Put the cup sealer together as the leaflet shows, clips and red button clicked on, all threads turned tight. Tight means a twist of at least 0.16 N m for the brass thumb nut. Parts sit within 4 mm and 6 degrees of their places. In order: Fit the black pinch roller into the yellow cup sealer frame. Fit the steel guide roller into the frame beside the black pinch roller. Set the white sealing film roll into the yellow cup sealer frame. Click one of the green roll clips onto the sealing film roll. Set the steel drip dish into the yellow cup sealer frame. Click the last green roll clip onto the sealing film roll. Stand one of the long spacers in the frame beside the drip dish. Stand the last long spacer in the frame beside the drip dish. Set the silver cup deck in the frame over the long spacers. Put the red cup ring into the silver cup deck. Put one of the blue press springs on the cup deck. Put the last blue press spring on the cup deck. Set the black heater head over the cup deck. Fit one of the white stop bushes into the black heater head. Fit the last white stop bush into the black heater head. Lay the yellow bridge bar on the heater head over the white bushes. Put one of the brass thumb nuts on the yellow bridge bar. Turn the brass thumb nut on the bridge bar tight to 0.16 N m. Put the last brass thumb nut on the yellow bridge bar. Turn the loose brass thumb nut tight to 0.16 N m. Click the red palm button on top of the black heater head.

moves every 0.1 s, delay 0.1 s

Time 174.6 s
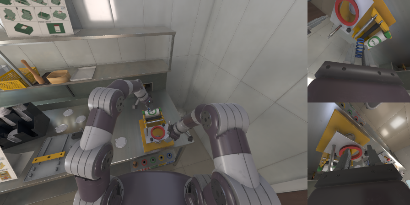C544 R523668337462592509463494407050e546558292 L494641378534594509433517572023e463558310

L532483499504505502500
L511493499
hold
hold
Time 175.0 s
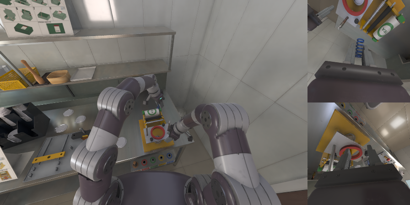C544 R522668337462592509463494407050e545558292 L511632377530595513439509578023e470557308

hold
hold
hold
L499500499
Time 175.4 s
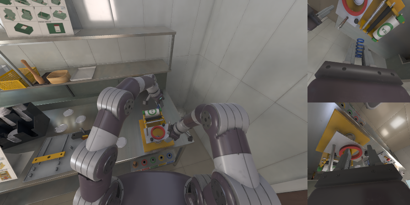C544 R523668337462592509463494407050e546558292 L511632377530594512439509578023e470557308

L498500499
hold
hold
hold
